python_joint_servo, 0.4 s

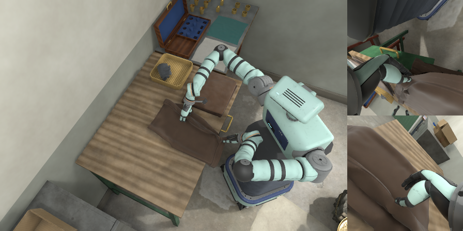R joints 41 89 -33 119 98 -64 30, 472 -313 866, -10 -6 -99, 85 52 -12, 32, tips 12 17 104, 18 61 105, 3 62 106. L joints 112 12 -107 128 47 -76 19, 315 -114 821, 85 -28 -45, 52 56 65, 0, tips 11 -34 105, 18 -41 105, 4 -43 106. Torso joints 176. Base. Camera 720 371 2148, -12 -49 -86, -94 32 -5
right.servo_j([0.710, 1.551, -0.573, 2.080, 1.715, -1.119, 0.521])
right.gripper.move(0.032)
right.move_thumb(0.012, 0.017, 0.104)
right.move_index(0.018, 0.061, 0.105)
right.move_middle(0.003, 0.062, 0.106)
left.servo_j([1.960, 0.209, -1.864, 2.237, 0.822, -1.321, 0.328])
left.gripper.move(0.000)
left.move_thumb(0.011, -0.034, 0.105)
left.move_index(0.018, -0.041, 0.105)
left.move_middle(0.004, -0.043, 0.106)
torso.move(0.176)
base.move(0.000, 0.000, 0.000)

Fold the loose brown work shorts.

right.servo_j([0.655, 1.552, -0.576, 2.183, 1.521, -1.065, 0.729])
left.servo_j([1.961, 0.209, -1.864, 2.236, 0.822, -1.320, 0.327])
left.move_thumb(0.018, -0.070, 0.085)
left.move_index(0.014, -0.018, 0.092)
left.move_middle(0.004, -0.029, 0.098)
